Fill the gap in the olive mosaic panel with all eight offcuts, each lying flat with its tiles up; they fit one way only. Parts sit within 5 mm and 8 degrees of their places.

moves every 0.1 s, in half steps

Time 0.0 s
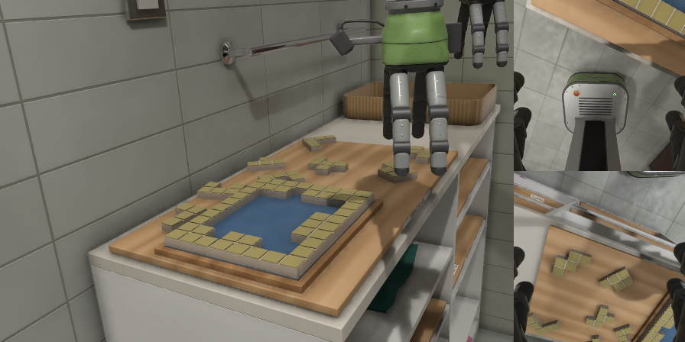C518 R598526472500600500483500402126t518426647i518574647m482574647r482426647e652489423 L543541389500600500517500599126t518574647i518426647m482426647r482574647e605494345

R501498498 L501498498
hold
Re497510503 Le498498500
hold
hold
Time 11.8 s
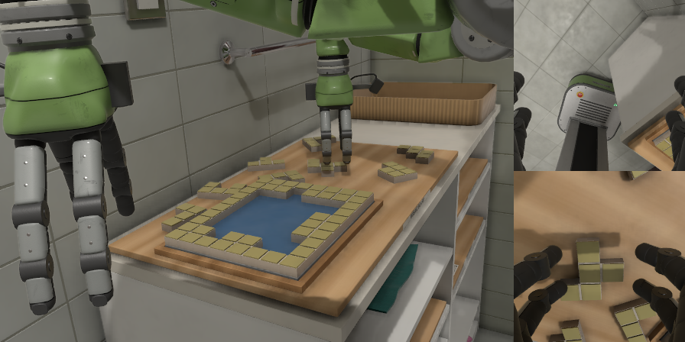C518 R534568479500600500489500401064t518460647i518540647m482540647r482460647e581510418 L465541338500600500486500599126t518574647i518426647m482426647r482574647e537495315

R498524500500498502500
R498528500
R500524500
hold
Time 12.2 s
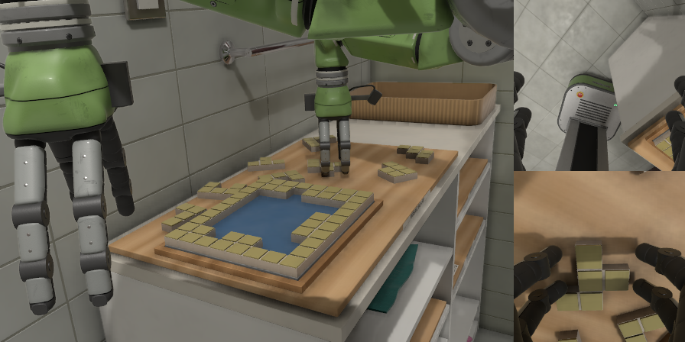C518 R534573480500600500489500401064t518460647i518540647m482540647r482460647e581511418 L465541338500600500486500599126t518574647i518426647m482426647r482574647e537495315

R501502498t500503500i500497500m500497500r500503500
Rt500508500i500492500m500492500r500508500
Rt500512500i500488500m500488500r500512500
Rt500513500i500488500m500488500r500512500
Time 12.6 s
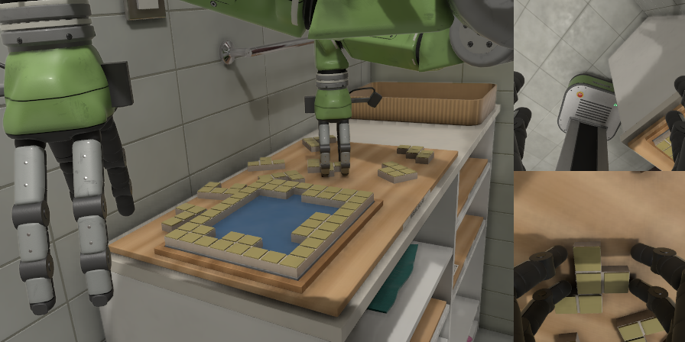C518 R533574480500600500489500401051t518467647i518534647m482534647r482466647e581511418 L465541338500600500486500599126t518574647i518426647m482426647r482574647e537495315

Rt500513500i500487500m500488500r500512500
Rt500500499i500487499m500500499r500499499
Rt500503499i500494500m500497499r500503499
Rt500508497i500494497m500487497r500510497
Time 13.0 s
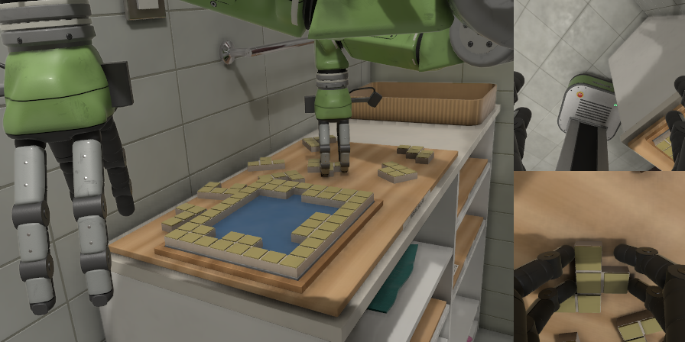C518 R533574480500600500489500401033t519471647i518520647m482534647r482469647e581511418 L465541338500600500486500599126t518574647i518426647m482426647r482574647e537495315

Rt500516496i500489495m500479495r500520495
Rt500518494i500484492m500472492r500524492
Rt500515495i500487495m500471492r500522493
Ri500492497m500472493
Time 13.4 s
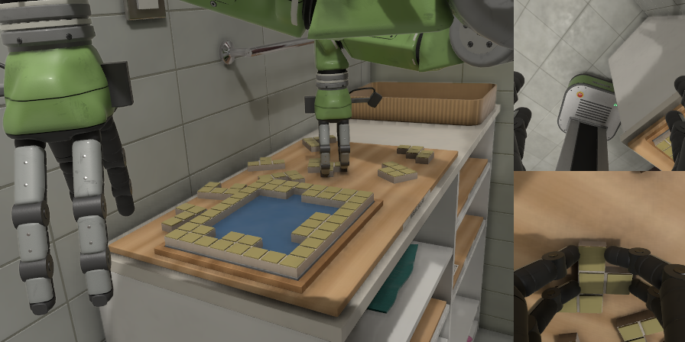C518 R533574480500600500489500401019t519477646i518512643m482535647r482474646e581511418 L465541338500600500486500599126t518574647i518426647m482426647r482574647e537495315

R502496500
R502482500
R501464498
R498446492500502500500
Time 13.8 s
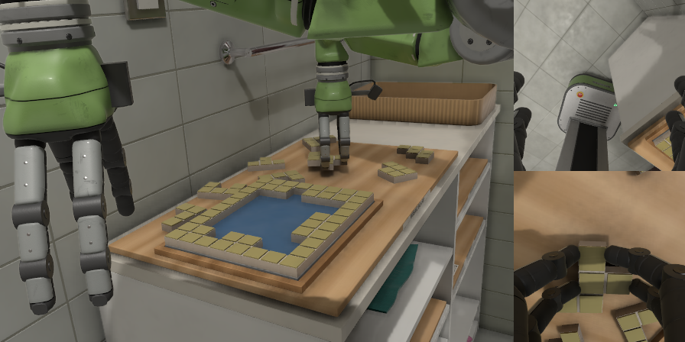C518 R534571480500600500489500401019t519477646i518512643m482536647r482474646e581510418 L465541338500600500486500599126t518574647i518426647m482426647r482574647e537495315

R492438483498504500500
R478446460496508499500
R462458435494514499500
R449478416492518502500
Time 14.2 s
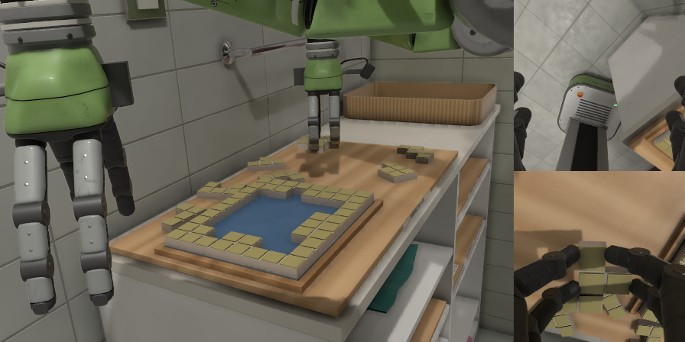C518 R527559469499600497481497402019t519477646i518512643m482536647r482474646e580508416 L465541338500600500486500599126t518574647i518426647m482426647r482574647e537495315

R442492405492518502500
R441498401492516502500
R439498401492518502500
R439500401491518504500
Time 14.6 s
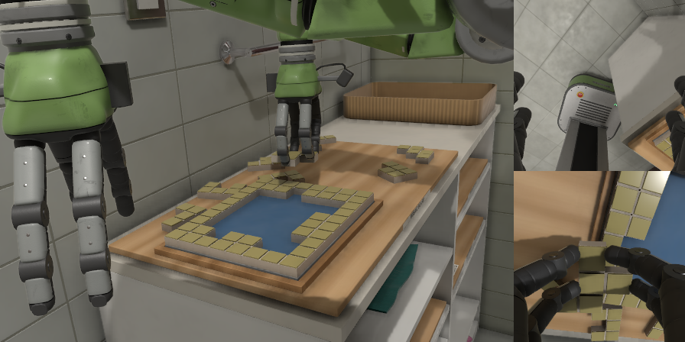C518 R513558448498600493468492405019t519477646i518512643m482536647r482474646e579509411 L465541338500600500486500599126t518574647i518426647m482426647r482574647e537495315

R439500400491518504500
R441500399493516504500
R441498399493516504500
R441498401493516504500
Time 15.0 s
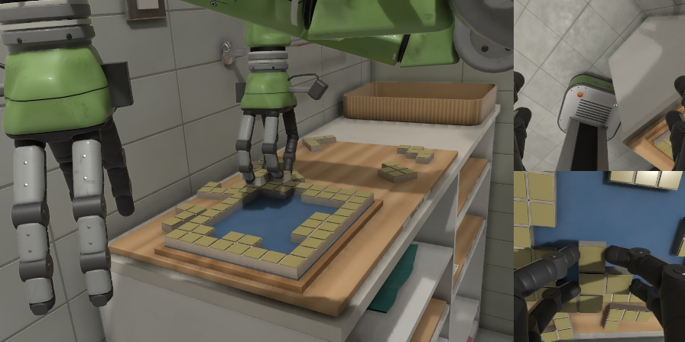C518 R500559427495599488457487411019t519477646i518512643m482536647r482474646e575511408 L465541338500600500486500599126t518574647i518426647m482426647r482574647e537495315

R440500403493516506500
R446508412493514506500
R456514426493514504500
R469520450495510503500
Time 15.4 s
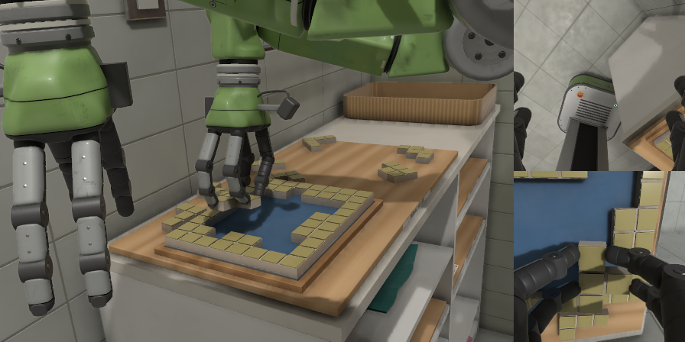C518 R489561409491598485448483416019t519477646i518512643m482536647r482474646e570513405 L465541337500600500486500599126t518574647i518426647m482426647r482574647e537495315

R483524471497506505500
R493516487
R499504496
hold
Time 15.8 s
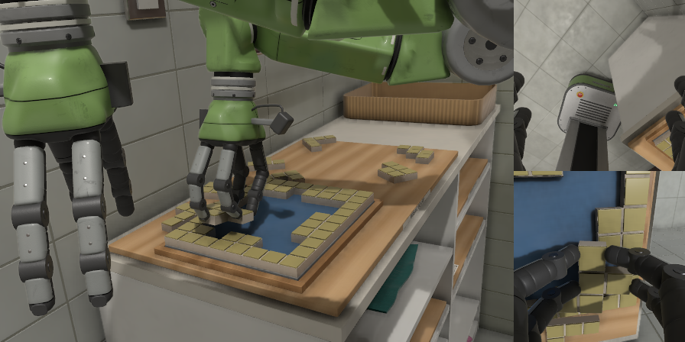C518 R487564407490598484447481417019t519477646i518512643m482536647r482474646e569514404 L465541337500600500486500599126t518574647i518426647m482426647r482574647e537495315

hold
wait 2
R502500501
hold
hold
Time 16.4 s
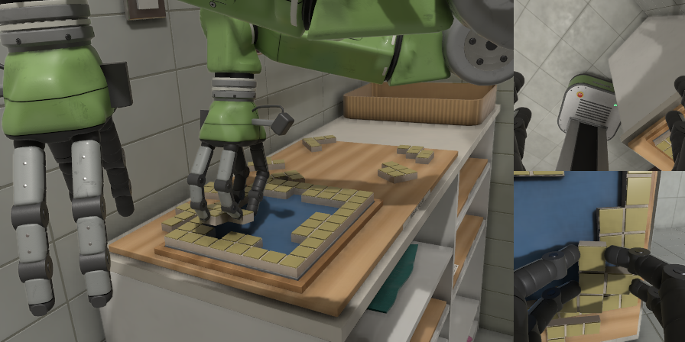C518 R487564407489598484447481417019t519477646i518512643m482536647r482474646e569514404 L465541337500600500486500599126t518574647i518426647m482426647r482574647e537495315

hold
R504502501501492504500
R505506505499486506500
R505512505499490504500t499512496m501472492r501520494
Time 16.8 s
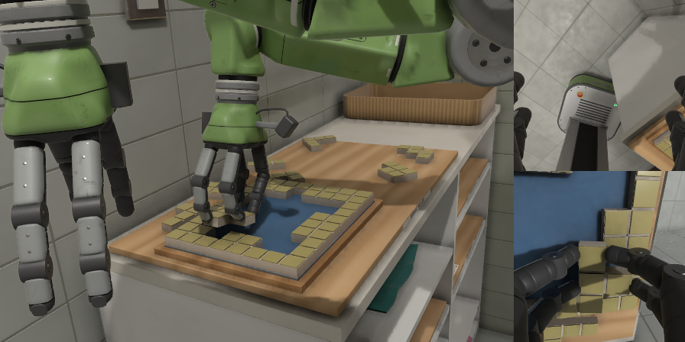C518 R487565408488598483452480415019t519477646i518512643m482536647r482474646e570515404 L465541337500600500486500599126t518574647i518426647m482426647r482574647e537495315

R504514501500496502500
R502516500
R502516500
hold
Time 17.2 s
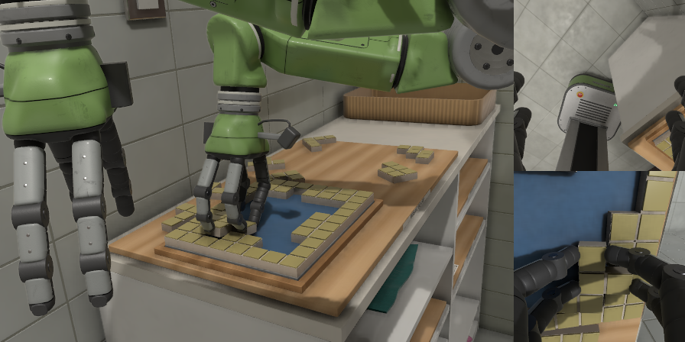C518 R488569408488598483454480414020t518477646i518512643m482536647r482474646e571516404 L465541337500600500486500599126t518574647i518426647m482426647r482574647e537495315

R502500500t500509497i500494497m500478495r500515496
Rt500503499i500498499m500492499r500505499
Rt500499500i500501500m500501500r500499500
Rt500499500i500501500m500501500r500499500
Rt500498500i500502500m500501500r500498500
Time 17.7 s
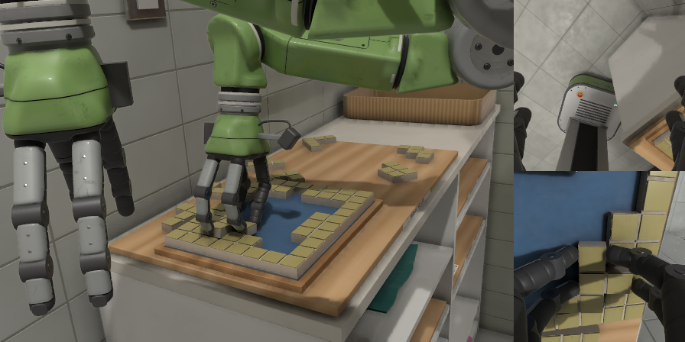C518 R488569408488598483453480414023t518475646i518514643m482538647r482473646e571516404 L465541337500600500486500599126t518574647i518426647m482426647r482574647e537495315

Rt500498500i500502500m500502500r500498500
Rt500493500i500508501m500505500r500494500
Rt500488500i500521503m500510500r500489500
Rt500486500i500524503m500512499r500487500
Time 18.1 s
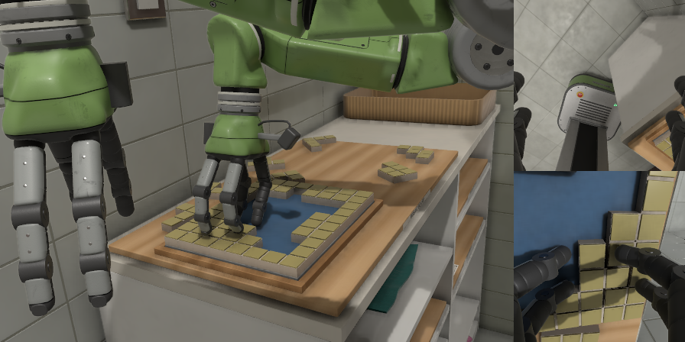C518 R488569408488598483454480414044t518466646i518526645m482544647r482465646e571516404 L465541337500600500486500599126t518574647i518426647m482426647r482574647e537495315

Ri500520502m500507499
Rt500494500m500502499
Ri500506500m500498500
R502496500t500503500i500498500m500497500r500503500
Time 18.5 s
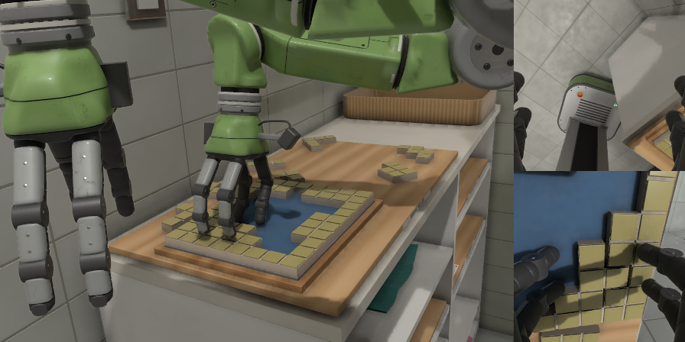C518 R488569408488598483453480414067t518458646i518541646m482548646r482458646e571516404 L465541337500600500486500599126t518574647i518426647m482426647r482574647e537495315

R502484500t500505500m500492500r500504500
R501472504t500501500i500498500m500498500r500502500
R494468528503498497500t500505500i500492500m500491500r500508500
R491474558505496495500t500501500i500499500m500498500r500502500
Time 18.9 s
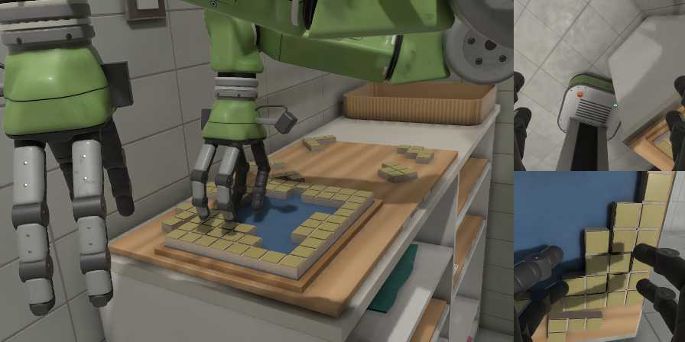C518 R487564412489598485454481413058t518462646i518536646m482542646r482463646e569514405 L465541337500600500486500599126t518574647i518426647m482426647r482574647e537495315

R487484581507494494500m500495500r500501500
R484494596509494494500m500497500
R483498601511492493500
R484498603511492493500
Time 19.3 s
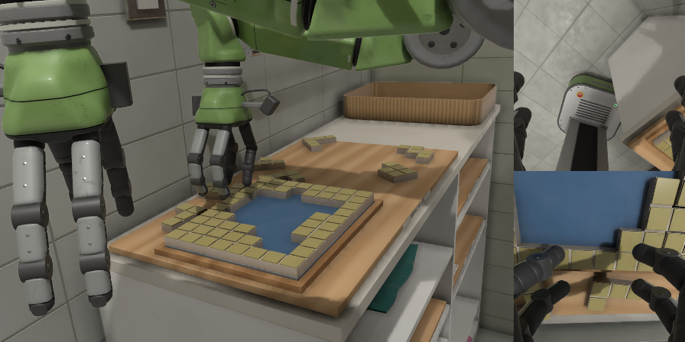C518 R483563433495599490458489410058t518462646i518537646m482538646r482463646e560510412 L465541338500600500486500599126t518574647i518426647m482426647r482574647e537495315

R483498601511494495500
R484500596511494495500
R488506585509494496500
R489512573510494498500
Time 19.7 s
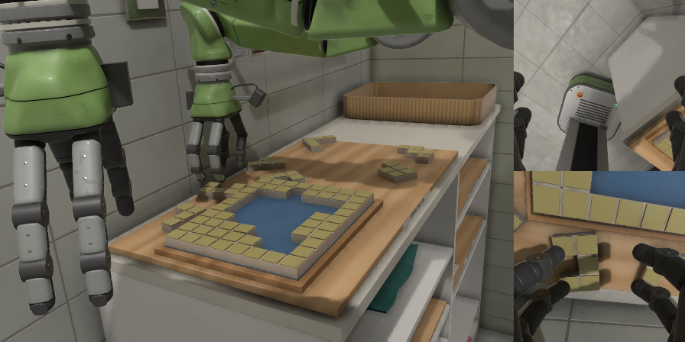C518 R480564454499600496462496408059t518462646i518537646m482538646r482463646e551503421 L465541338500600500486500599126t518574647i518426647m482426647r482574647e537495315

R491518549510496498500
R496520526
R500512508504500499500
R502502500
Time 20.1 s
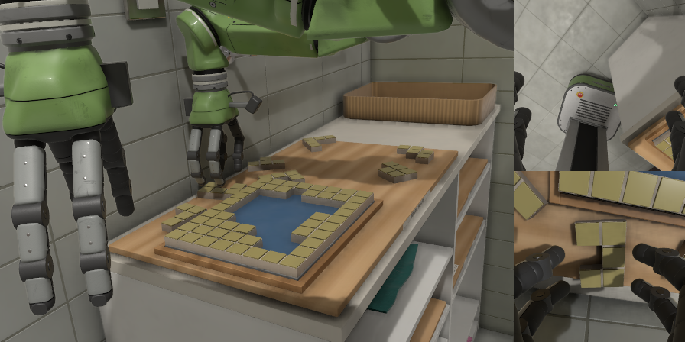C518 R479568460500600500463500407059t518462646i518537646m482538646r482463646e548501424 L465541338500600500486500599126t518574647i518426647m482426647r482574647e537495315

hold
hold
hold
hold
R501512498
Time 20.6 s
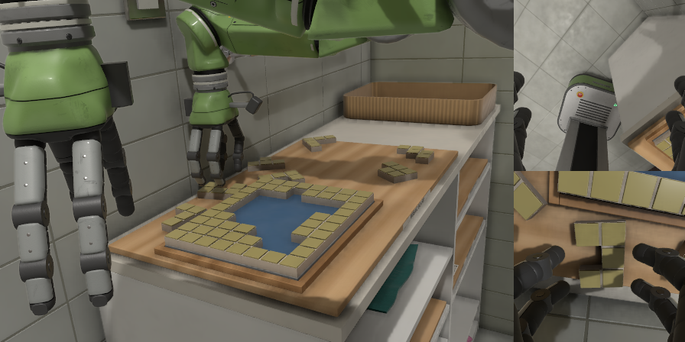C518 R479568459500600500463500407059t518462646i518537646m482538646r482463646e548501424 L465541338500600500486500599126t518574647i518426647m482426647r482574647e537495315

R501524498
R503528495
R503524497t500503500i500497500m500497500r500503500
R501512498t500505500i500495500m500495500r500505500
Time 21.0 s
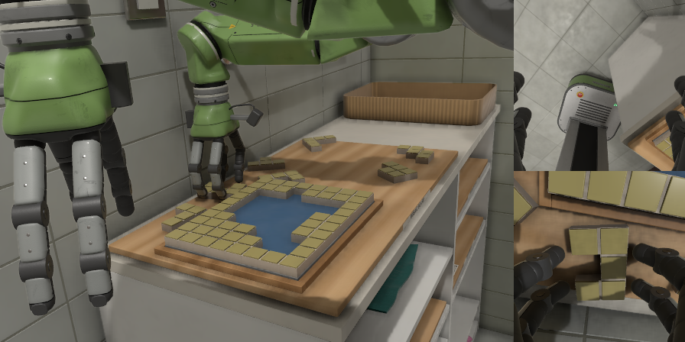C518 R479574459501600500463500407058t518463646i518537646m482538646r482463646e548502424 L465541338500600500486500599126t518574647i518426647m482426647r482574647e537495315

R501502498
Rt500505500i500495500m500495500r500505500
Rt500505500i500495500m500495500r500505500
Rt500500501i500500501m500495500r500505500
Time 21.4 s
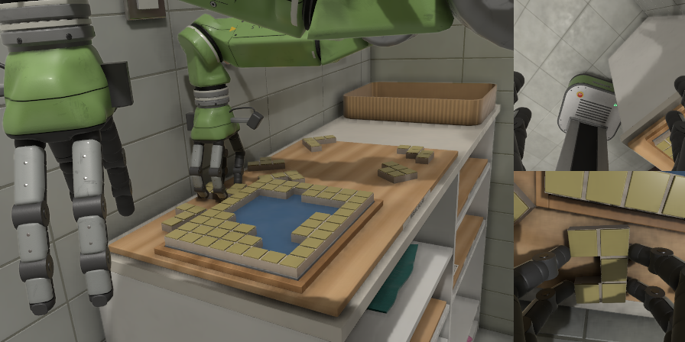C518 R479574459500600500463500407049t518468647i518533647m482533647r482468647e548502424 L465541338500600500486500599126t518574647i518426647m482426647r482574647e537495315

Rt500503499i500495499m500495499r500505499
Rt500509498i500486497m500487497r500513497
Rt500515496i500478494m500479494r500521494
Rt500515496i500477494m500478494r500522494
R502494500t500515496
R502480500
R503462497500504502500
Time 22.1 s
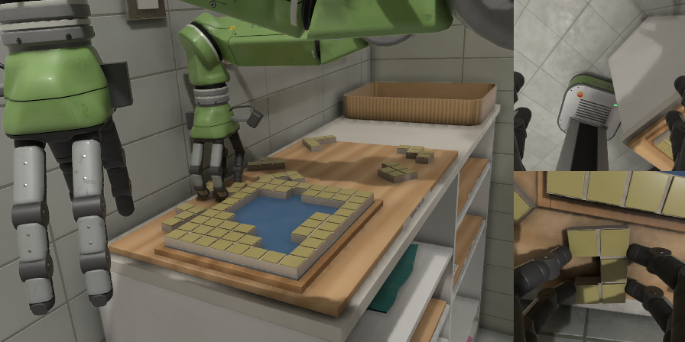C518 R479573459500600500463500407046t518469646i518531646m482531646r482470646e548502424 L465541338500600500486500599126t518574647i518426647m482426647r482574647e537495315

R507454494499524502500
R512456489495548503500
R516464482493564504500
R520476473493572504500
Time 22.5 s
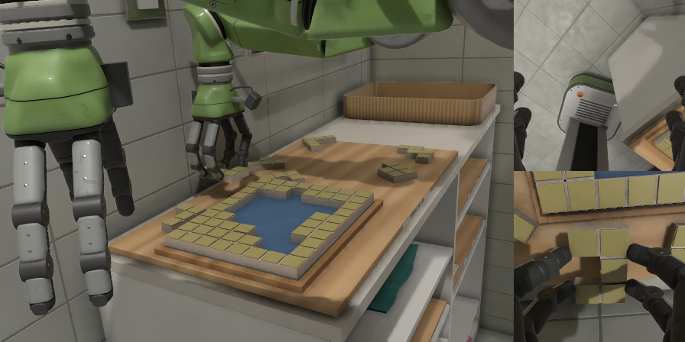C518 R480565458498600498442497419046t518469646i518531646m482531646r482470646e551504422 L465541338500600500486500599126t518574647i518426647m482426647r482574647e537495315

R526484465495574505500
R531490460495572505500
R536496452496572507500
R537498450498572507500e553528465
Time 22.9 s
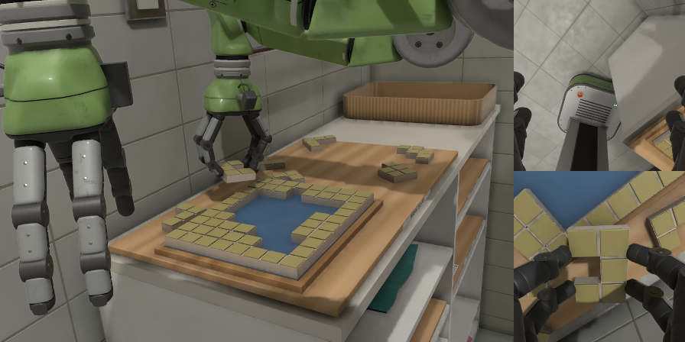C518 R487562448491600497406490468046t518469646i518531646m482531646r482470646e562511416 L465541338500600500486500599126t518574647i518426647m482426647r482574647e537495315

R541500447498572507500e557526462
R539502447498572509500e557526462
R534506455500572508500e554522467
R528508464502572508500
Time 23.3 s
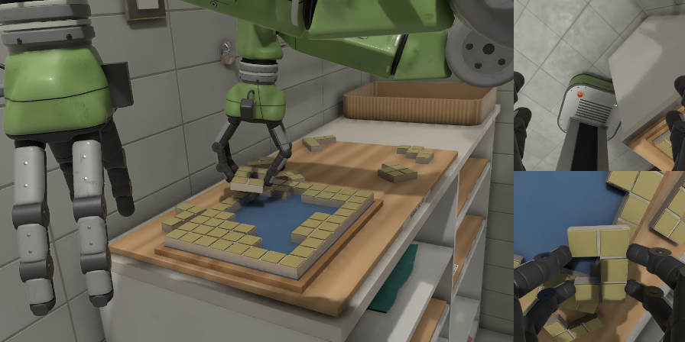C518 R494563438485599504404484521046t518469646i518531646m482531646r482470646e574516408 L465541337500600500486500599126t518574647i518426647m482426647r482574647e537495315

R519512475501562506500
R513514485501546504500
R506508492500524502500
hold
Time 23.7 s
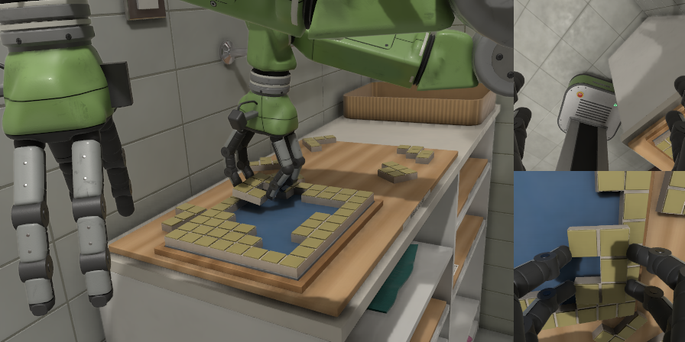C518 R497565434484598510417481553046t518469646i518531646m482531646r482470646e579519404 L465541337500600500486500599126t518574647i518426647m482426647r482574647e537495315

hold
R502504500498500500500
R502508501499502502500
R502512501
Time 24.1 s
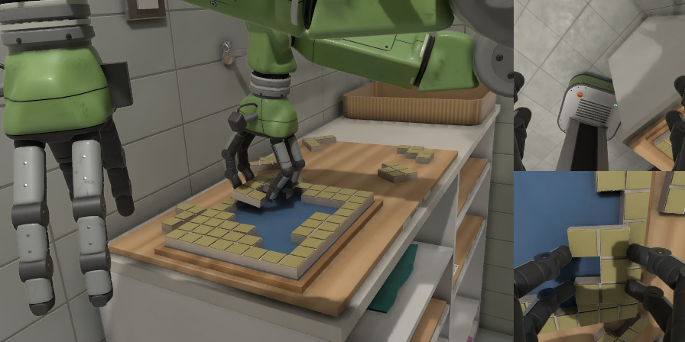C518 R497566434484598510417481553046t518469646i518531646m482531646r482470646e580519404 L465541338500600500486500599126t518574647i518426647m482426647r482574647e537495315

R502514500
R502514500
R502512500500500500500
hold
